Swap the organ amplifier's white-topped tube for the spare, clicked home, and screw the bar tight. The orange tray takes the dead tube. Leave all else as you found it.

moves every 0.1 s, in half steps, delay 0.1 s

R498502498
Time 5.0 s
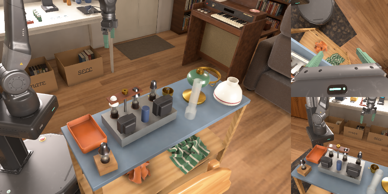C539 R456637525500600500513500599110e381550479

R503498484500504500500
R509494463500510500500
R515488438500516500500
R521486416500522500500
R525484407500524500500
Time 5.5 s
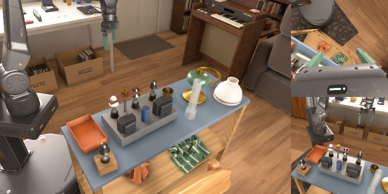C539 R459635515500600500522500598110e380549476

R525482403500526500500
R526482401500526500500
R526482401500526500500
R525484403498526500500
R527484403498526500500
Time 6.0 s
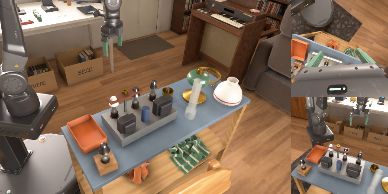C539 R466629488499600501546499589110e379548467

R528482401498526500500
R526482401498526500500
R525484403500526500500
R525484403500526498500
R525484405498524500500
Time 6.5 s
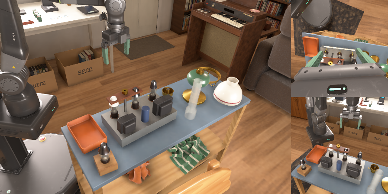C539 R473624461500600501567499575110e382548462

R524484409498524500500
R522486423498522500500
R514490442498516500500
R506494467498508500500
R500498488
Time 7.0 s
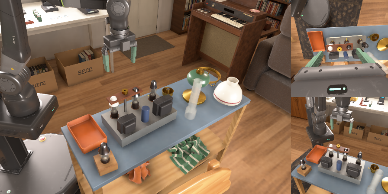C539 R479620440500600500580500561110e389550456

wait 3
R498502500
hold
R496504501
hold
hold
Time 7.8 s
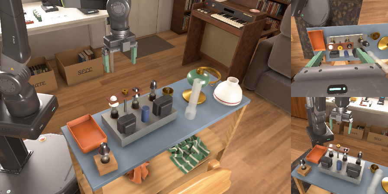C539 R479620439500600500580500560110e389550456

R498502498500500498460
R503516492502500498460
R511534486502502500460
R516552480
R516560478500500500460
